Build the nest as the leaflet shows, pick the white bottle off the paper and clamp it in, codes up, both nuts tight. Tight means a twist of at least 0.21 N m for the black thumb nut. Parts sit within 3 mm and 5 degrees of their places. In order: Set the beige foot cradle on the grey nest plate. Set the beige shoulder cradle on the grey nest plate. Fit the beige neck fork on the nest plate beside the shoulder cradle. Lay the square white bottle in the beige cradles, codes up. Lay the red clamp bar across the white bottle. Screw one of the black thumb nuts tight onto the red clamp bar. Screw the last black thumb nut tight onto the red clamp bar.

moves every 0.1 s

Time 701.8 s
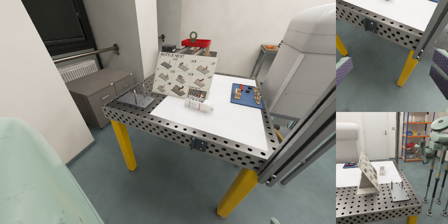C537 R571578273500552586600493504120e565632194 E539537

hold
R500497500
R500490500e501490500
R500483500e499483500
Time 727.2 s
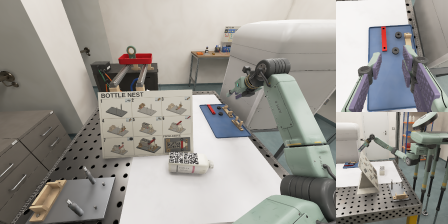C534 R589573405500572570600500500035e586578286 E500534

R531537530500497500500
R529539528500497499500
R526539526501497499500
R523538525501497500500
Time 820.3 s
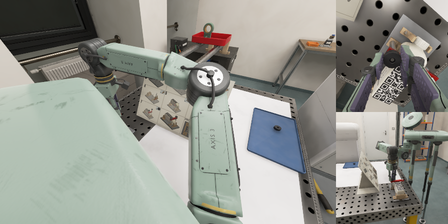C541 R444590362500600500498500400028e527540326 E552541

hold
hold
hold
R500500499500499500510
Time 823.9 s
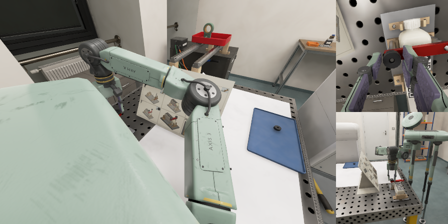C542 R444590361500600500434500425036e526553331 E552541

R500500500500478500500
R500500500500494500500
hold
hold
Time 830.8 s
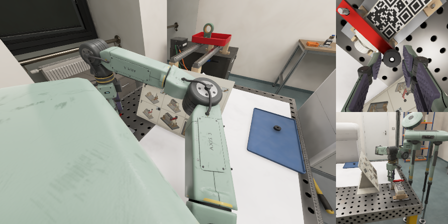C541 R444591361500600500465500594036e526552331 E552541

R500500500500444500500e500496499
R500500500500445500500
R500500500501444500500
R500501500500456500500
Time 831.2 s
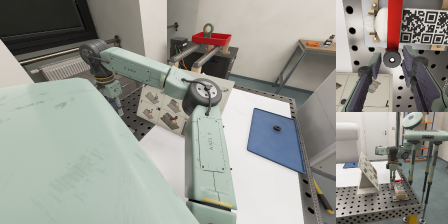C541 R444591361500600500409500541036e526553331 E552541

R500500500500478500500
hold
hold
hold
R500500500500500500478
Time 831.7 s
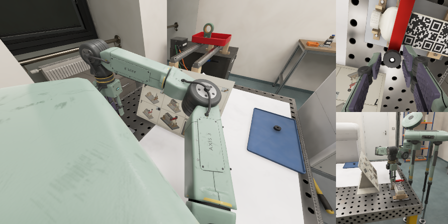C542 R444591361500600500405500531036e526554332 E552541

hold
hold
hold
hold
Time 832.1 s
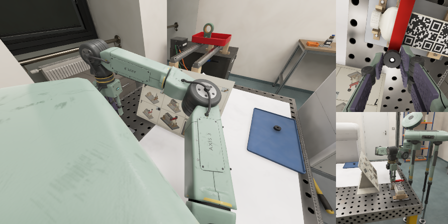C541 R444591361500600500405500531028e526554332 E552541

hold
hold
hold
R500500500500511500500
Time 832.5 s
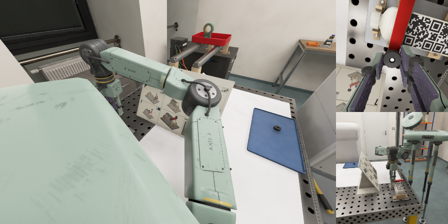C541 R444591361500600500405500532028e526554332 E552541

R500500500500532500500
R500500500500546500500
R500500500500550500500
R500500500500552500500
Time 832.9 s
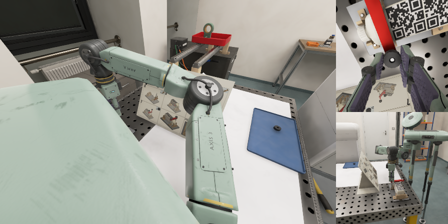C541 R444591361500600500436500577028e527551331 E552541

R500500500500553500500
R500500500499553500500
R500500500499552500500
R500500500499552500500
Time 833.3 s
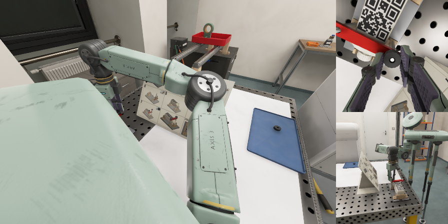C541 R444591361500600500516500599028e527547329 E552541

R500500500499552500500
R500500500499553500500
R500500500500552500500e500495498
R501500500500552501500e502498499
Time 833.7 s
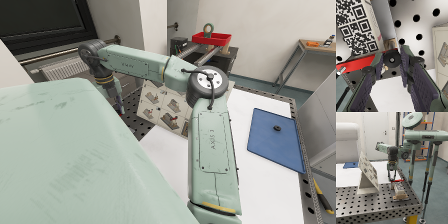C541 R444591361500600500580499560028e527543328 E552541

R501500500500552501500
R501500500500553500500e500501500
R501500500499554500500e499504502
R501500500499554500500
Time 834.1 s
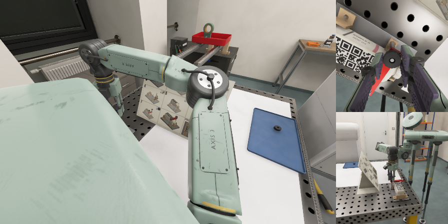C542 R444591361500600500599500489028e527543327 E552541

R501500499500552500500e500499500
R500500499500541500500e501505502
R501500500500523500500
hold
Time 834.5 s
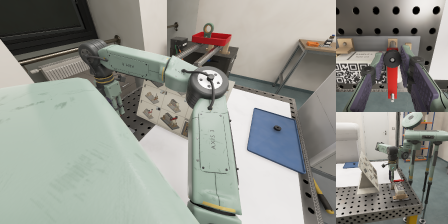C542 R444591361500600500584500446028e527543328 E552541

hold
hold
R501500499500501500518
hold
hold
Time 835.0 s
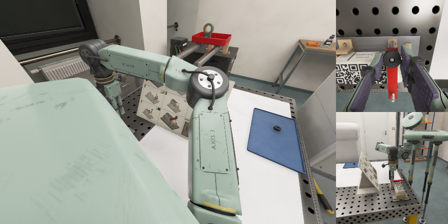C542 R444591361500600500584500445031e527543328 E552541

hold
hold
hold
R500495500
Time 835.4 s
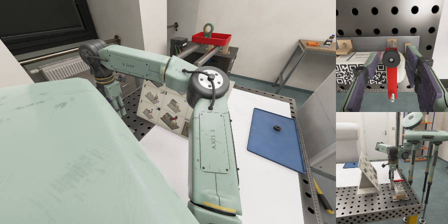C541 R444591361500600500583500445046e528543328 E552541

R500486500
R503479499500499500500
R509479497500498500500
R521484492500495500500
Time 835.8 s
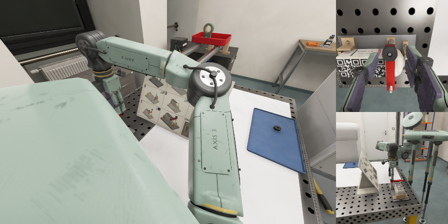C541 R446584361500600500584501446046e528540326 E552541

R536489486500492499500
R546494483500490500500
R551496481499488500500
R554497480499488500500e551506483
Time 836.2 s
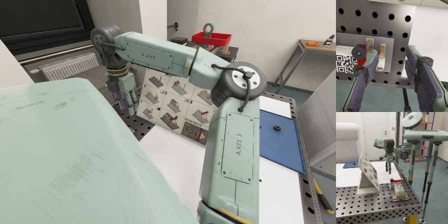C541 R463580354500600501591501458046e546538321 E552541

R554496481499488499500e549509481
R553496483499488499500
R554495484499488499500
R556495485499489500500
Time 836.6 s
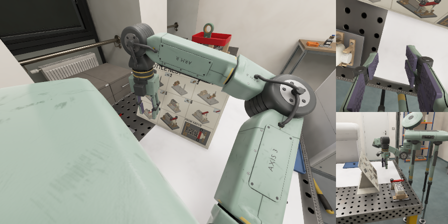C542 R486578347500600501597500474046e566542311 E552541

R556494486499489500500
R557494487499488499500e538508466
R555493489499489499500e533502463
R555493490499489499500e530496458
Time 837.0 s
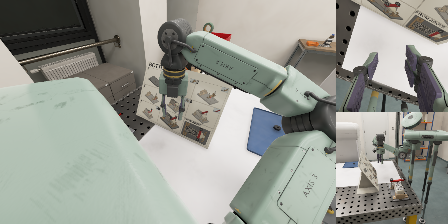C542 R507576342500600501599500489046e583545297 E552541

R555492491499489499500e527496457
R555493491500489499500e524497456
R555493491500489500500e520497456
R557495492500488500500e516493454
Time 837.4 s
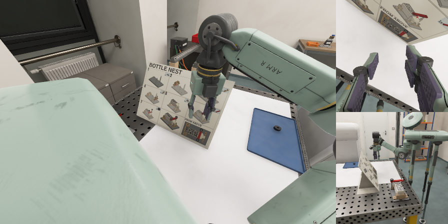C542 R533573337499600501600501507046e594544278 E552541

R556497495499488499500e513498461
R557499497499488499500e509497464
R556502500500488499500e508503471
R556505502500487499500e506501474
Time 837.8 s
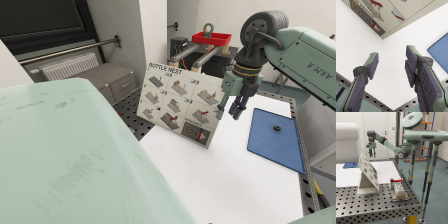C541 R557572336500600500597500524046e598544263 E552541

R556508505500486499500e505503480
R555511508500485499500e502499484
R554514510500485500500e503504491
R553515512501486499500
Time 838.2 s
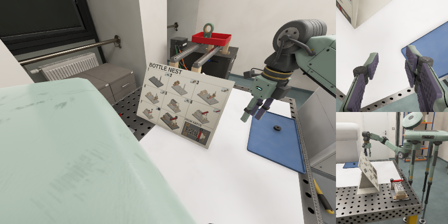C541 R580576339499600499590501544046e600545256 E552541

R553518515501485499500e503509503
R550520516500486499500e500504506
R550521517500487499500e501507510
R549522517501488499500
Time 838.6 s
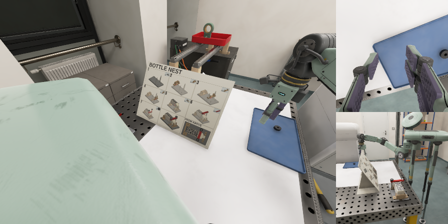C541 R602584345499600499579501561046e601548259 E552541

R550525518501488499500
R546526519501489499500
R546528520501490499500
R545528520500491498500
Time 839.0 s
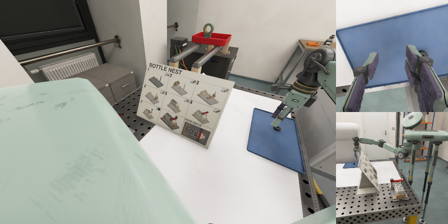C541 R622595352499600500568501573046e601555267 E552541

R543529520500492498500
R536526518501493499500
R527521515501495499500
R517513510
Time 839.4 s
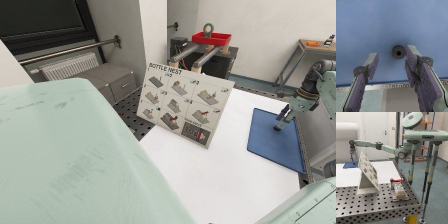C542 R638605359499600500561501579046e598561280 E552541

R506506506500499498500
hold
hold
R500500500
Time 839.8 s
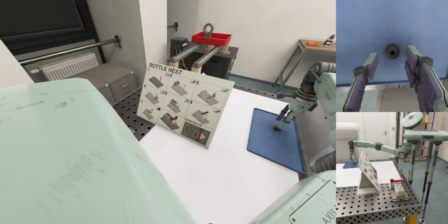C541 R640607360500600500560500580046e597561282 E552541

R500504500500500500504
R500510501
R499514501
R500514501
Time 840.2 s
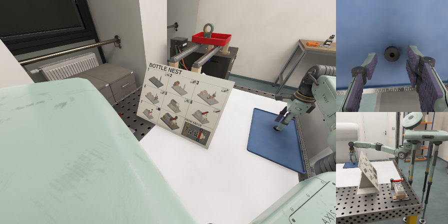C542 R640610360500600500560500580050e598563281 E552541

R500513500
R500511500
R500508500
hold
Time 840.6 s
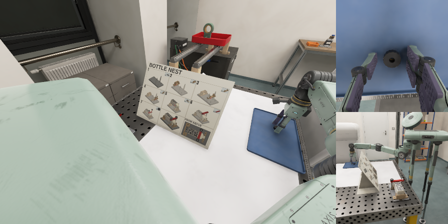C542 R640615360500600500560500580050e599565281 E552541

hold
R500500500
hold
R500500500500500500471
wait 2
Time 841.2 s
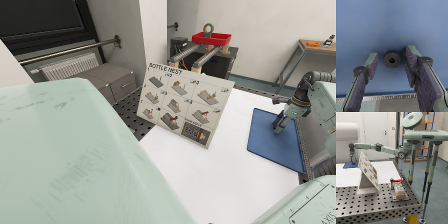C541 R640615360500600500560500580045e599566281 E552541

hold
hold
hold
hold
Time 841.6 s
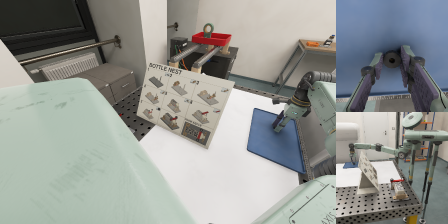C541 R640615360500600500560500580029e599566281 E552541

hold
R500495500500500500490
R500486500
R498479499500499500500
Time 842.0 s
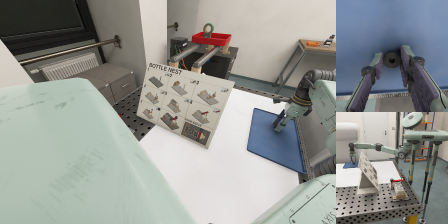C542 R640613360500600500560500580028e598564281 E552541

R495476498500498500500
R487475495500495500500
R476473492500490500500
R465471487500486500500
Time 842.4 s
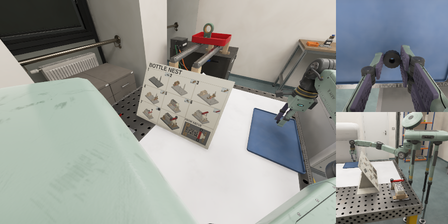C542 R634602358501600500553499585028e599559277 E552541

R458470484500483501500
R454470483500482501500
R453470483499481501500
R453472484499481501500
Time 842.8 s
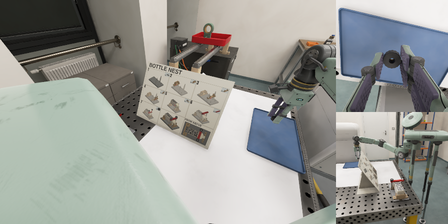C541 R616589351501600501530499595028e601552265 E552541

R452473484499480502500
R451476484499480502500
R449478485499480501500
R447480486499479501500e494481490
